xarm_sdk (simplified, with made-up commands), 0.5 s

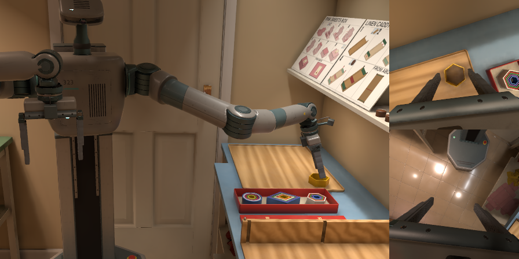R 510 -114 274, 0 0 -100, 0 100 0, 128. L 353 902 64, 14 31 -94, 91 -42 0, 87. Base. Camera 1620 -94 694, -90 32 -30, 32 95 4
right.set_servo_cartesian([509.7, -114.2, 274.2, -180.0, -0.1, 180.0])
right.set_gripper_position(850)
left.set_servo_cartesian([352.5, 901.9, 63.8, -179.7, -19.8, 64.8])
left.set_gripper_position(578)
base.move(0.0, 0.0, 0.0)

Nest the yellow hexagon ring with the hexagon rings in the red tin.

left.set_servo_cartesian([351.2, 903.1, 42.2, -179.8, -20.2, 64.8])
